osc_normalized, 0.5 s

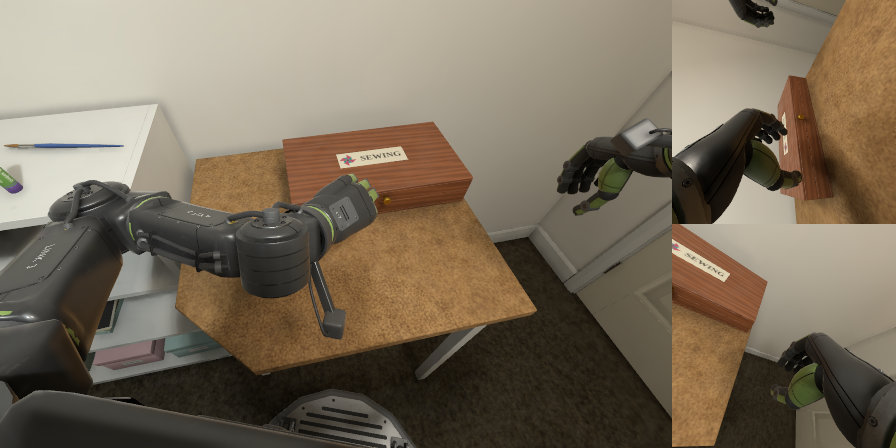R 472 -317 176, 1 0 -100, 100 9 1, 30, tips 15 24 125, 21 69 125, 4 69 125, -12 70 122, -28 71 109. L 405 50 140, 61 26 -75, -57 80 -18, 60, tips 15 -9 125, 21 -84 125, 4 -84 125, -13 -85 122, -27 -87 109. Base. Head 9 52. Camera 96 10 514, 61 9 -78, 15 -99 0

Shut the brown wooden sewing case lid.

[0.001, -0.002, -0.001, 0.000, 0.000, 0.000, 0.37, 0.000, 0.000, 0.000, 0.000, 0.000, 0.000, 0.000, 0.000, 0.000, 0.000, 0.000, 0.000, 0.000, 0.000, 0.000, -0.016, 0.021, 0.015, -0.026, 0.021, 0.016, -0.25, 0.000, 0.000, 0.000, 0.000, 0.000, 0.000, 0.000, 0.000, 0.000, 0.000, 0.000, 0.000, 0.000, 0.000, 0.000, 0.000, 0.000, 0.000, 0.000, 0.000]
